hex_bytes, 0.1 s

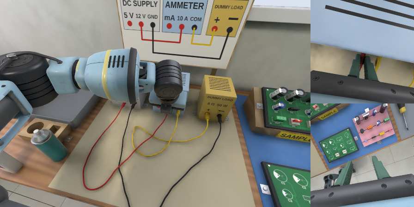R 535 172 -44, 10 97 23, 92 0 -39, 49. L 48 388 369, 8 92 38, 97 1 -23, 12. Base. Head 14 44. Camera 1238, 0 69 72, 100 0 0

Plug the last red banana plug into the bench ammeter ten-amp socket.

8008008008008008008E07E17F97F3800800800FFF800800800800800
